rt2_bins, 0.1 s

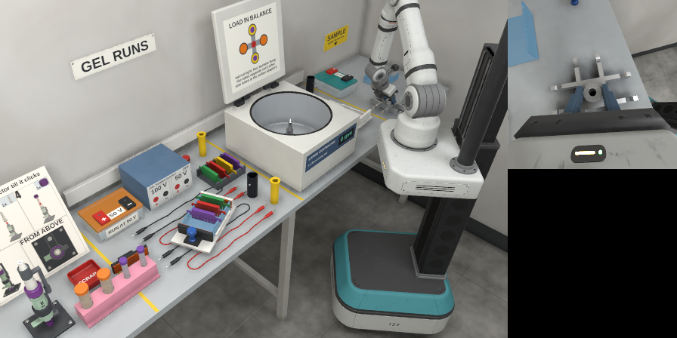R 59 -467 43, -47 -37 -80, -64 77 2, 36. Base. Camera 521 1404 1117, 7 -77 -63, -100 -9 0

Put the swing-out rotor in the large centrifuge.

0 128 128 128 128 128 128 196 128 128 128
